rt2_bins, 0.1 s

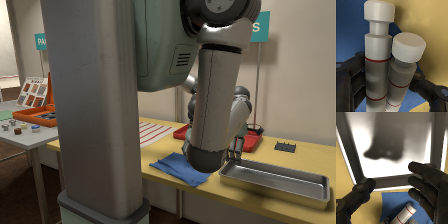R 406 -169 883, 0 0 -100, -100 3 0, 47, tips 0 -33 145, 23 32 146, 0 32 146, -23 32 147. L 423 15 820, -1 2 -100, 66 -75 -2, 24, tips 0 21 142, 23 -22 145, 0 -22 145, -23 -22 145. Base. Camera -464 -425 1281, 81 53 -24, 54 -84 -2

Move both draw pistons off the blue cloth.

0 128 128 128 128 128 128 158 128 128 128 128 128 128 128 128 128 128 128 128 128 128 129 128 128 128 243 128 126 128 128 130 128 128 130 128 128 130 128 128 128 128
